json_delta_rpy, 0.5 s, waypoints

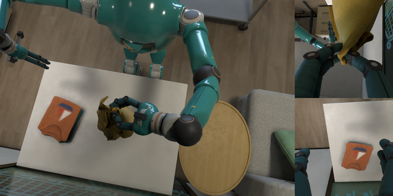R 357 -441 303, 0 0 -100, 0 100 0, 126, tips 0 -75 146, 12 74 147, -12 74 147. L 538 21 557, -15 -85 -51, 99 -17 -1, 0, tips 0 6 147, 12 -8 147, -12 -9 147. Base. Camera 614 135 1179, -20 -4 -98, -17 99 -1

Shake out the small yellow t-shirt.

{"right": {"position": {"x": -0.4, "y": -0.9, "z": -0.2}}, "left": {"position": {"x": -35.3, "y": -0.8, "z": -13.6}, "rotation": {"roll": -0.1, "pitch": 0.1, "yaw": -0.1}, "thumb": {"thumb_x": 0.0, "thumb_y": -34.4, "thumb_z": -24.2}, "index": {"index_x": 0.0, "index_y": 27.0, "index_z": -15.3}, "middle": {"middle_x": 0.0, "middle_y": 27.3, "middle_z": -15.1}}, "base": {"forward": -0.1, "left": 0.0, "turn_left": 0.0}}
